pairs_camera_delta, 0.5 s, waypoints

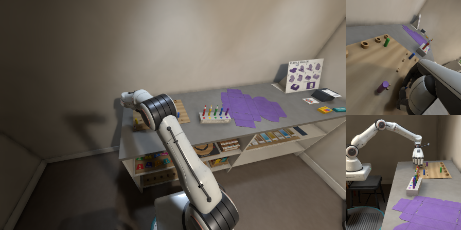R -143 59 966, 0 72 69, 97 -17 17, 1, tips 24 48 155, 26 79 157, 9 62 105, -14 57 94, -30 55 84. Base. Camera 1519, 0 -72 -69

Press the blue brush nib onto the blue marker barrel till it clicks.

position x=+0 y=-22 z=-21 rotation rx=-0.1 ry=+0.1 rz=-0.5 grip=-1 thumb thumb_x=+1 thumb_y=+7 thumb_z=-2 index index_x=+1 index_y=-7 index_z=-2 middle middle_x=+0 middle_y=+0 middle_z=-9 ring ring_x=+0 ring_y=+0 ring_z=-8 little little_x=+1 little_y=+2 little_z=-6 | base forward=+0 left=+0 turn_left=+0.0
